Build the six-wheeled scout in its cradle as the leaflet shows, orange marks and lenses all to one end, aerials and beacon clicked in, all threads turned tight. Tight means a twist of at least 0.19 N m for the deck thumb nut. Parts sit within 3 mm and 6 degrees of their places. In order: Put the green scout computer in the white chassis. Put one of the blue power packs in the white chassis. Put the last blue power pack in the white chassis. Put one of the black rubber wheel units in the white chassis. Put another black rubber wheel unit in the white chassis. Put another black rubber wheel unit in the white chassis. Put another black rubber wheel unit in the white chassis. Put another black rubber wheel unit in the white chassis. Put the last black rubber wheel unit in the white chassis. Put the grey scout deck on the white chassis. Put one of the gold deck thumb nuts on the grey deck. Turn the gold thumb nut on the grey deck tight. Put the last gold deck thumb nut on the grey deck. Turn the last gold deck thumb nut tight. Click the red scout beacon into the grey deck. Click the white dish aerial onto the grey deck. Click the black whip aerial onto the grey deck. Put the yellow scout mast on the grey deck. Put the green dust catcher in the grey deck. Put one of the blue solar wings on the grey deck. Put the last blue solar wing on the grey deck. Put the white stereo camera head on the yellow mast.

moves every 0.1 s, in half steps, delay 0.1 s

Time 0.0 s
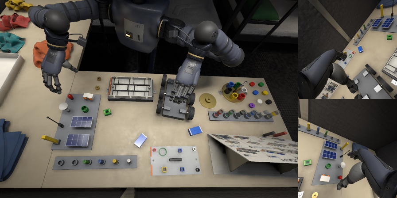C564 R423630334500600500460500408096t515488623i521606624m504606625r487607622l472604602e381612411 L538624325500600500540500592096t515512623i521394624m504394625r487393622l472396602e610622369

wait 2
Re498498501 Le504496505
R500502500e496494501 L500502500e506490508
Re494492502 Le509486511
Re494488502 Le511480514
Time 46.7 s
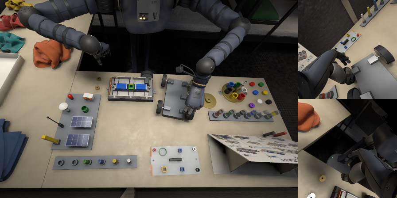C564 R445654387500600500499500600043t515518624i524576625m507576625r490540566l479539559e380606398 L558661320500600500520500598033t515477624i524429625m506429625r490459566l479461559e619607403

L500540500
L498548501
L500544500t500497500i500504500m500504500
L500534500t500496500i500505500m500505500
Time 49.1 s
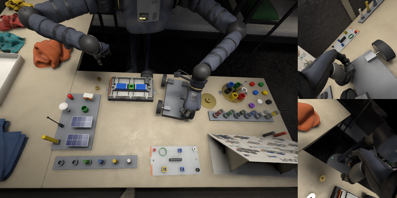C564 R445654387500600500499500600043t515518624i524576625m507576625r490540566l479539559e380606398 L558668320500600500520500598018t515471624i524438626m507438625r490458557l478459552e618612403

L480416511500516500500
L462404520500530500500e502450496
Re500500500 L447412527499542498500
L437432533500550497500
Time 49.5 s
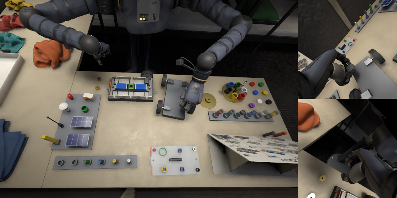C564 R445654387500600500499500600043t515518624i524576625m507576625r490540566l479539559e380607398 L551650324501600499540501592018t515471624i524438626m507438625r490458556l478458551e619602402

L435454534500552500500
L435476534500552500500
L434486533500552500500
L435496534500552500500
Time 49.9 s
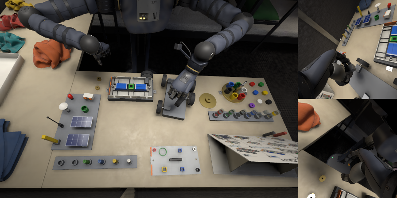C564 R445654387500600500499500600043t515518624i524576625m507576625r490540566l479539559e380606398 L536643331501600499572500569018t515471624i524438626m507438625r490458556l478458551e615601399

L435506534499552498500
L435514534499554498500
L435524534500554500500
L435536534498552501500
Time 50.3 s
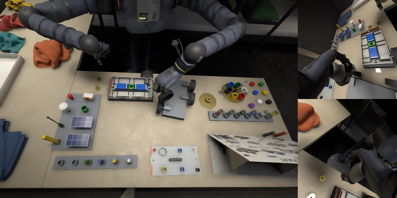C564 R445654387500600500499500600043t515518624i524576625m507576625r490540566l479539559e380606398 L524645338501600498592500540018t515471624i524438626m507438625r490458556l478458551e610604395

L438550532498550501500
L444562529500544500500
L461566521500532500500
L477560513498520501500e479528493
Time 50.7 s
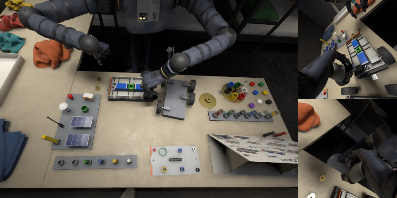C564 R445654387500600500499500600043t515518624i524576625m507576625r490540566l479539559e380606398 L510659345500600497600500503018t515471624i524438626m507438625r490458556l478458551e599615389

L489544506498510501500e492516499
L498528504e496516501
L500514503e498510501
hold
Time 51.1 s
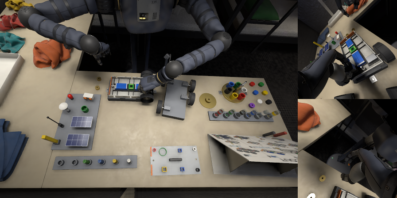C564 R445654387500600500499500600043t515518624i524576625m507576625r490540566l479539559e380606398 L509666346499600497600501499018t515471624i524438626m507438625r490458556l478458551e598618390

L500498500
hold
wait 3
L500506500
L502514499499502498500
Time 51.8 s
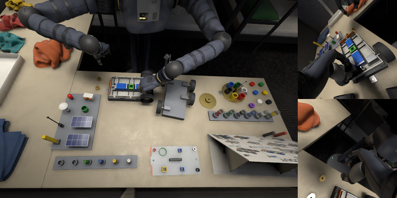C564 R445654387500600500499500600043t515518624i524576625m507576625r490540566l479539559e380606398 L509666346499600497600501499018t515471624i524438626m507438625r490458556l478458551e598618390

L502518499
L500514497498500501500
L499512498
L500512500
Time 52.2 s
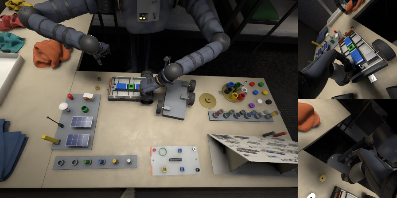C564 R445654387500600500499500600043t515518624i524576625m507576625r490540566l479539559e380606398 L509670345499600496600501498018t515471624i524438626m507438625r490458556l478458551e597620390

L501514502
L500512500
L500506500
hold
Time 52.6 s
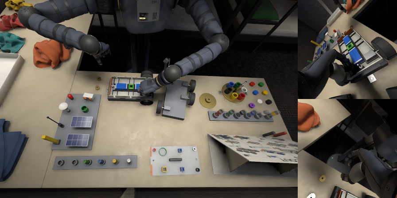C564 R445654387500600500499500600043t515518624i524576625m507576625r490540566l479539559e380606398 L509673345499600496600501498018t515471624i524438626m507438625r490458556l478458551e597622390

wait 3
Lt500495499i500503499m499503499
Lt499500500i500501500m500501500
L500498500t500501500i500498500m500498500
L500496500t500503500i500497500m500497500
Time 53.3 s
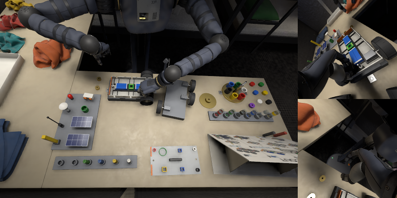C564 R445654387500600500499500600043t515518624i524576625m507576625r490540566l479539559e380606398 L509673345499600496600501498019t515472624i524438626m506437626r490458556l478458551e597622390

L501490502t500503500i500497500m500497500
L501484502
L501478502
L504472502502498499500i500497500m500498500r500501502l500501501
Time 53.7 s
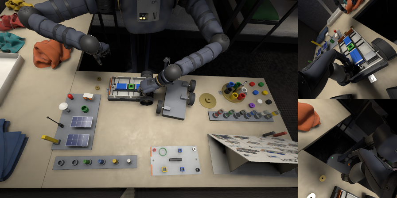C564 R445654387500600500499500600043t515518624i524576625m507576625r490540566l479539559e380606398 L509670345499600496600501499025t515474624i524435626m506434626r490458556l478458551e598620390

L516458500502488499500t500499500i500498500r500500504l501502503
L530446499500478500500t500502500i500496499m500496499r500501503l501503504
L550450498500464500500t500503500i500496499m500496499r500501506l501501505e552460523
L564464497501454502500i500497500m500497500e564464536
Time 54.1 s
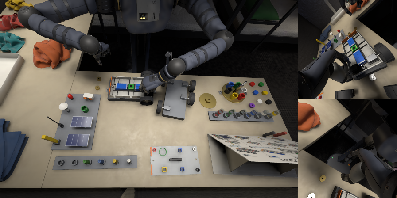C564 R445654387500600500499500600043t515518624i524576625m507576625r490540566l479539559e380606398 L513660345500600496599500511029t515475624i524431625m506431625r490459560l479461555e605614393

L570476498501450502500r500500504l500500503
L570486498503448500500r500500502
L569490496503448500500r500500502l500500502
L567494495502448499500
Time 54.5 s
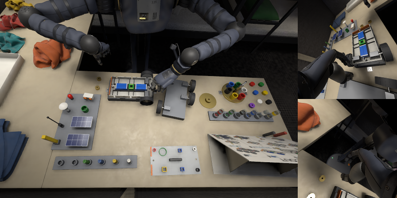C564 R445654387500600500499500600043t515518624i524576625m507576625r490540566l479539559e380606398 L529656344501600498588501547033t515477624i524429626m506429626r490460565l478461558e617609402

L567498495500448500500
L569502496501448502500
L570506495503450500500
L569508493503450500500e525496531
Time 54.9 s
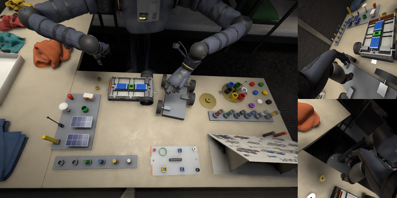C564 R445654387500600500499500600043t515518624i524576625m507576625r490540566l479539559e380606398 L544655343501600499563501578033t515477624i524429626m506429626r490460566l478461559e625608410

L565510494500452500500e525494531
L559512496500454500500
L550514498500462500500
L539516497500470500500
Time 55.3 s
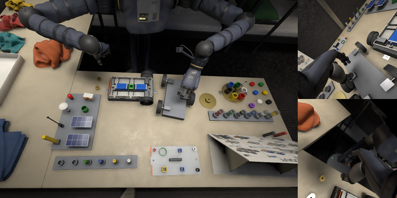C564 R445654387500600500499500600043t515518624i524576625m507576625r490540566l479539559e380607398 L558658342501600499532500595033t515477624i524429626m506429626r490460566l478461559e630608416

L526516497500480500500
L514516499500490500500
L506510501
hold
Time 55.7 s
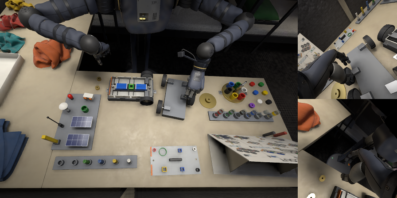C564 R445654387500600500499500600043t515518624i524576625m507576625r490540566l479539559e380607398 L563661342500600499520500598033t515477624i524429626m506429626r490460566l478461559e630610417

L500500500500500500500
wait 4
L498520501
L498540501
L500546500
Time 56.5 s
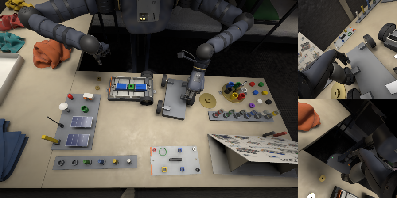C564 R445654387500600500499500600043t515518624i524576625m507576625r490540566l479539559e380607398 L563663342500600499520501598033t515477624i524429626m506429626r490460566l478461559e630610417

L500542500501498502500t500496500i500505500m500505500
L498532501t500495500i500506500
L500520500i500506500m500506500
L501510502t500496500i500504500m500504500
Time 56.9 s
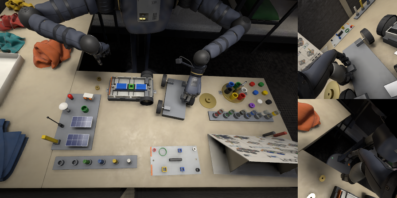C564 R445654387500600500499500600043t515518624i524576625m507576625r490540566l479539559e380607398 L562672342500600500519500598025t515474624i524434626m506433626r490460566l478461559e630615417

Lt500496500
Lt500499499i500502499m500502499
Lt500495499i499504499m500503499r500500499l501500499
Lt501491497i499506498m500505497r500500497l501500497
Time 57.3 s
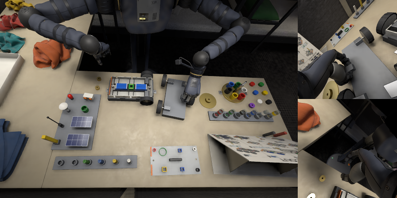C564 R445654387500600500499500600043t515518624i524576625m507576625r490540566l479539559e380607398 L563673342500600500519500598020t515472624i524437625m506436625r490460566l478461559e630616417

L500498500t501490498m500505498
L500494500t501490497i499506498m499505498r500500497
L500488500r500500497l501500498
L500484500i499505499l501499498
